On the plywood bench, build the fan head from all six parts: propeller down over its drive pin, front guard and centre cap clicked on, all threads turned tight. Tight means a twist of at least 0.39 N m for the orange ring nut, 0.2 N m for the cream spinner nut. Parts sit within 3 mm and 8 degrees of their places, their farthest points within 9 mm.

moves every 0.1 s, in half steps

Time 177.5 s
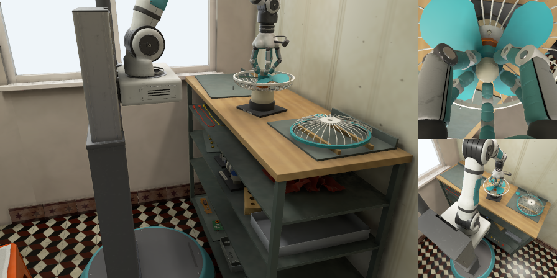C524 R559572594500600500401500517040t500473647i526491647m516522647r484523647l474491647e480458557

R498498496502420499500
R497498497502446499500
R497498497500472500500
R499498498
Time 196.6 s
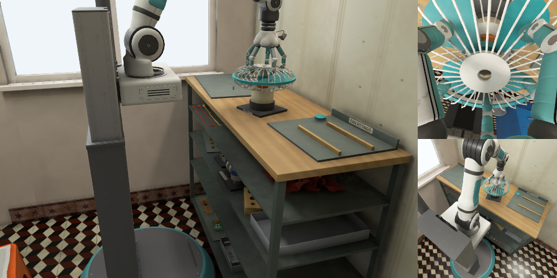C524 R559570592498600504470503405117t500429646i565483646m537551646r462552646l434482646e479457555

R498518496l512500500
R498522496l512500501
R498524496t500511501m496495501l511500501
R498526496t500510501i491499501m497496501r504495501l510500501
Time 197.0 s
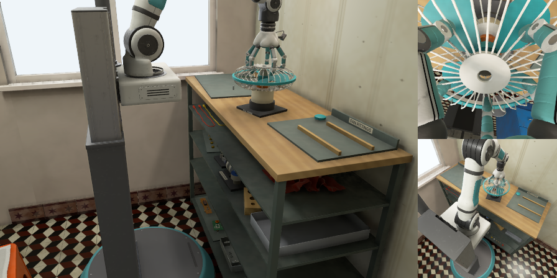C524 R559570592498600504470503405117t500429646i565483646m537551646r462552646l434482646e479457555

Ri492499501m498497501r503496501l509499501
Rt500509501i493498501
Ri492499501
Rt500510501m497496500l509500501
R497518497t500503503i498497503m502502502r500501502l503497503
R497512497t500494503i511493503m510513502r492512502l490493503
R498506496t500484501i518491501m513518501r487518501l483491501
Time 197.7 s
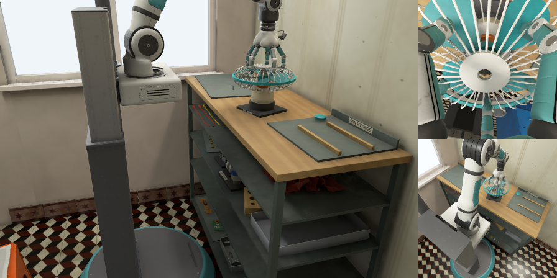C524 R559570592498600504470504405127t500425648i570481649m541557649r459556649l430481649e479457555

R498502496i519490498m515520498r486520498l482490498
R498502496t500486498i518490496m512517496r487518496l482490496
Rt500485495i514492495m508512495r492512495l485492495
Rt500486494i510494495m505508496r496507496l489493495
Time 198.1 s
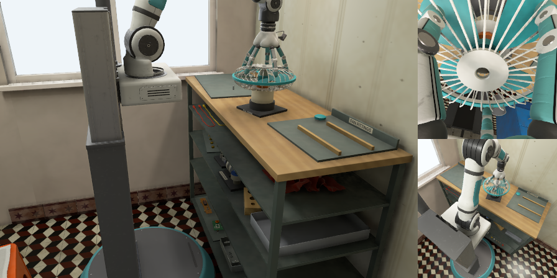C524 R558570591498600504470503405158t500411647i588472646m556576645r444577645l411472646e478457555

R498498501i506495497m502504498r502499501
Rt500494497m498498501r503496502
Rt500498499i502497499m496495503l499497499
R499496498t500501500i500498499m495494502r502497501
Ri498498500m495495503l501498500
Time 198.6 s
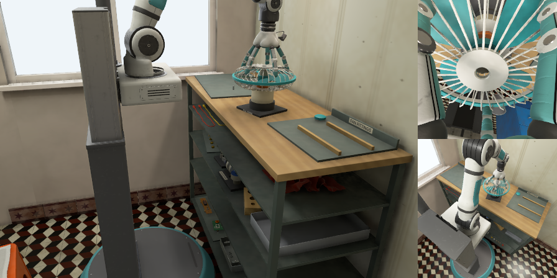C524 R558570591497600503470502405158t500405644i590471645m555575646r446574646l409470645e478457555

Rt500502501r501499500l502498500
Rt500503502i498499500m496497502r502499501l503499501
Rt500503502i498499500m496497501l504499501
Rt500504502i497499500r502499501l504499501
Rt500504502l504499501
R497486499t500505503r502498501l504499501
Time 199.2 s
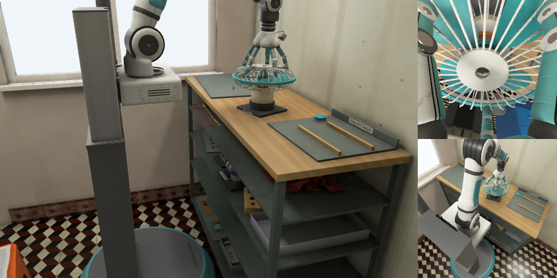C524 R558570591497600503470502405158t500407646i587472645m553571647r446573647l412471645e478457555

R499474498t500505502i498499501m497500501l505499501
R499466498t500505502i498498501r502499500
R497466497i498498501r500501500l502500501
R497480497t500499499i499500500m501501499l499501500
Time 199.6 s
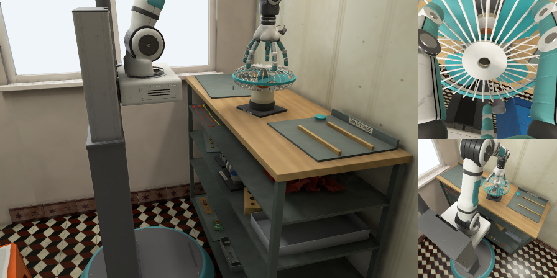C524 R558564591498600504470503405158t500413648i585470646m550571647r448572647l416471647e476456554

Ri500502500m503501499l498502500
Rt500498499
Ri501501500
R498496496t500501500i498501500m499499500r501498500l502501500
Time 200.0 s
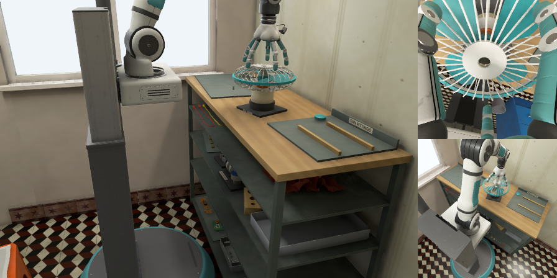C524 R558564591498600503470503405158t500410647i585472646m553572647r447573647l414472646e476455554

R498488496t500505500i494502500m497496500r503495500l506502500
R500476496t500509500i491503500m495493500r505493500l509503500
R510468489500498500500t500510500i490503500m494492500r505492499l510503500
R526468479t500509500i490503500m494491500r506492499l510503500
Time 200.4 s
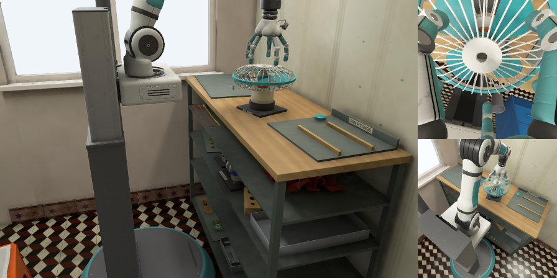C524 R560559590498600503471503404142t500421647i574476647m546564647r453564647l425476647e475455553

R548476465500496500500t500507500i490503500m494491500r506492500l510503500
R564484453499494498500t500506500i490504500m493491500r506492500l510503500
R575490443499492498500t500505500i490504500m493491500r506491500l510503500
R581496441499492498500t500506500i489504500m493491500r506491500l511503500
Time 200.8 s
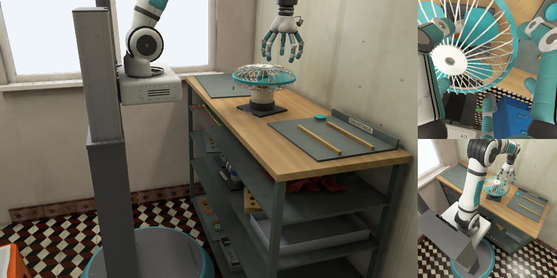C524 R575556580498600503475502403120t500429647i562480647m539553647r461554647l437480647e482458552

R582500440499494498500t500507500i489503500m493491500r507491500l511504500
R582502440499494498500t500508500i489503500m493491500r507491500l511504500
R582502440499494498500t500509500i489503500m493491500r507491500l511504500
R582506440499494498500t500509500i489504500m493491500r507491500l511504500
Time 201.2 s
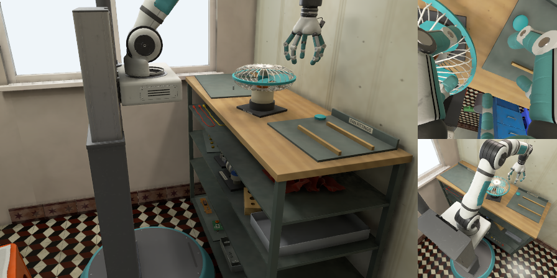C524 R593556567498600502480502402095t500439647i549484647m531542647r469543647l450484647e495465550

R579510442499494498500t500509500i489504500m493490500r507490500l511504500
R574516446499494498500t500509500i489504500m493490500r507490500l512504500
R560522457499492498500t500509500i488504500m493490500r507490500l512503500
R542530467499492498500t500510500i495502500m497495500r504494500l505501500
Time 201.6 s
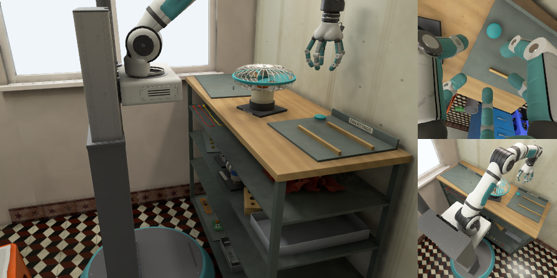C524 R607560558498600502484502401072t500449647i538488647m523532647r476533647l462488647e508475547

R522544481499494498500t500511500i495502500m497495500r503495500l505501500
R506562493499494498500t500511500i497501500r503496500l503501500
R497580499499494498500t500507500r502497500
R497592499499494498500t500506500
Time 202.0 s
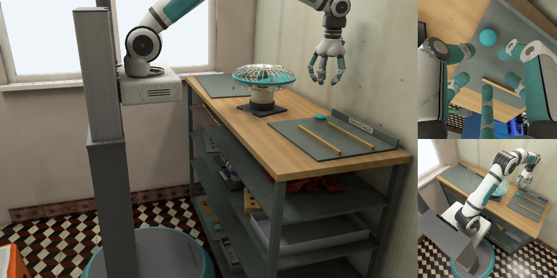C524 R610576555499600501490501401055t500462647i533490647m520528647r480528647l467489647e513480547

R497596499497494499500t500504499i495501499m497496499r503496499l505502499
R497592499499492498500i499500500m500500499r500500499l501500500
R497578499499492498500m500501500r500501500
R497564499499494498500t500501500m501502500
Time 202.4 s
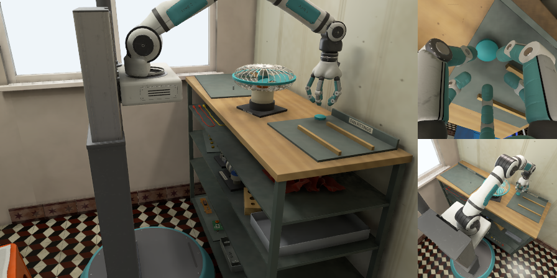C524 R610595555499600500495500400052t500465646i531490647m520527646r480527646l469490647e518487547

R497546499499496498500l499500500
R497530499499496498500i501500500l499500500
hold
R499502498
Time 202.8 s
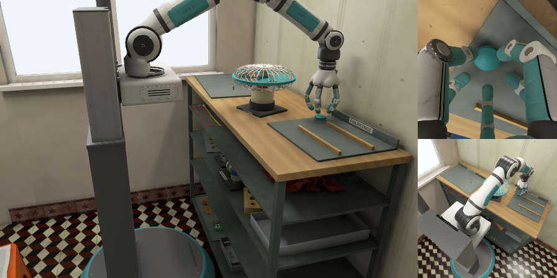C524 R610601555500600500497500400052t500466646i532490647m520528646r480528647l468489647e520490548

hold
hold
R498504501
R499514503
R498524501
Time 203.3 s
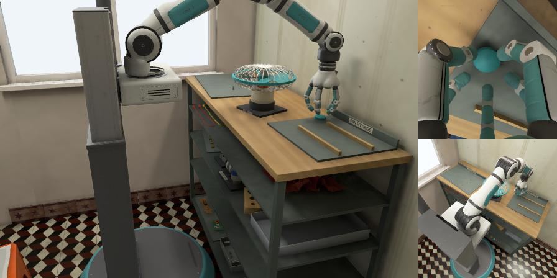C524 R610602556500600500497500400052t500466646i532490647m520528646r480528647l468489647e521490548

R497528499
R497526499
R499518498
R499508498
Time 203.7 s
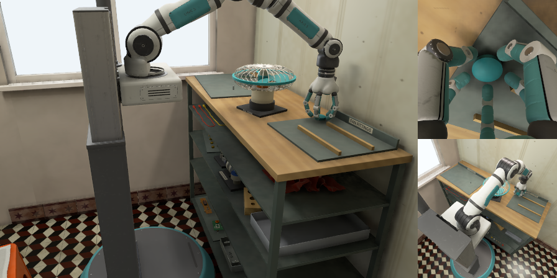C524 R610608556500600500497500400052t500466646i532490647m520528646r480528647l468489647e522493548

R497502499
hold
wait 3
Rt500503500i497501500m498497500r502497500l503501500
Rt500505500i495501500m497496500r503496500l505502500
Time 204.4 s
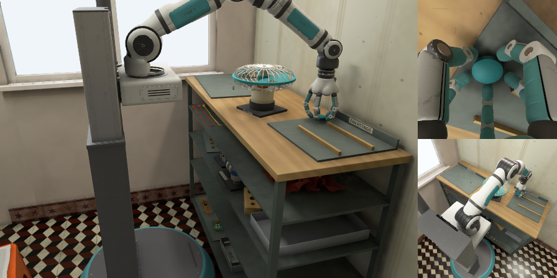C524 R610609556500600500497500400049t500468646i531490647m519527646r481527647l469490647e523493548

Rr503496500
Rt500505500i495502500m497496500r503495500l505502500
Rt500505500i495502500m497496500r503495500l505502500
Rt500505500i495502500m497496500r501498500l505502500
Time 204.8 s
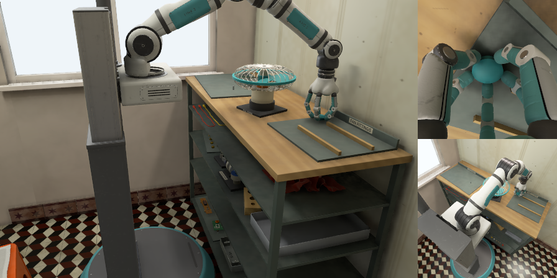C524 R610608556500600500497500400040t500472647i527491647m517523647r484523648l473491647e523493548

Rt500502499i496501498m498497498r503496498l504501498
Rt500507496i489503494m494491495r507490494l511503494
Rt500512493i483505490m490486491r511484490l518505490
Rt500513493i482506490m489485491r511484490l518506490
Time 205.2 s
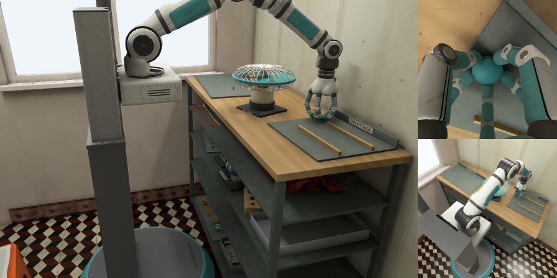C524 R610609556500600500497500400038t500473646i525492646m516522646r485522646l475491646e523493548

Rt500512494i483506491l517506491
Rt500512495i483506492
hold
hold
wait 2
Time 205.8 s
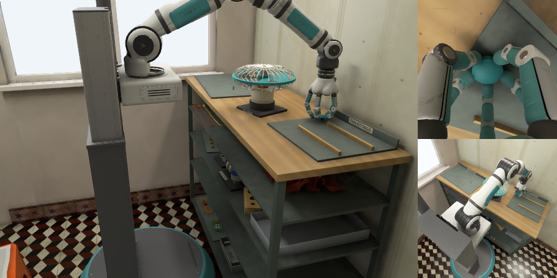C524 R610609556500600500497500400038t500473646i525492646m516522646r485522646l475492646e523493548

hold
R498498501
hold
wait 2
R499488498
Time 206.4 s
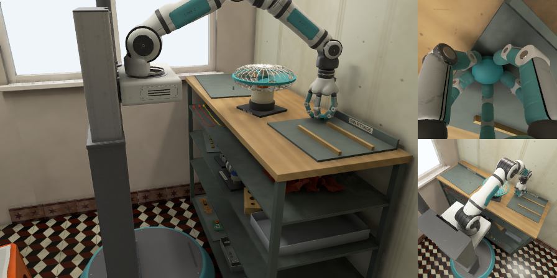C524 R610608556500600500497500400038t500473646i525492646m516522646r485522646l475492646e523493548

R497474499
R497456499
R497442499
R494424501
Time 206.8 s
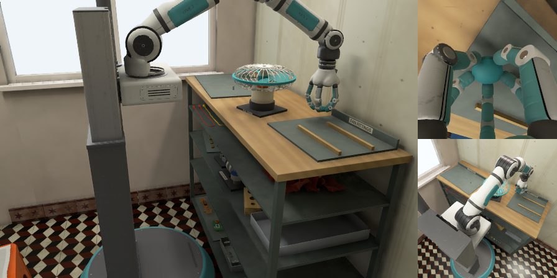C524 R610598556500600500497500400038t500473646i525492646m516522646r485522646l475492646e520489548

R487412506
R483404510
R480402514
R476400515
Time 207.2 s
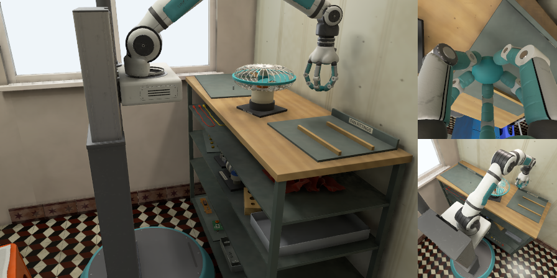C524 R607581558500600500497500400038t500473646i525492646m516522646r485522646l475492646e512479548

R470404520
R458412528
R446424536
R434440543
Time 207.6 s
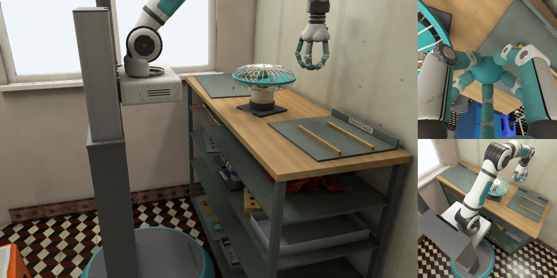C524 R597560566500600500497500400038t500473646i525492646m516522646r485522646l475492646e501469550

R427456551
R422470556
R418482557
R417492558
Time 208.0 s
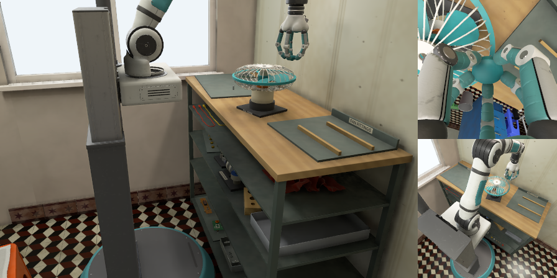C524 R580555578501600499497499400038t500473646i525492646m516522646r485522646l475492646e488461552

R418498555m489486492r509484491
R421504554
R424510550
R438516542
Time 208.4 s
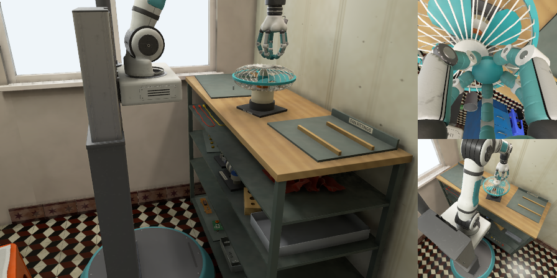C524 R563557590501600499497499400038t500473646i525492646m516522646r484522646l475491646e477456554

R454522530503500501500
R474526516
R488522503l517507491
R497512497
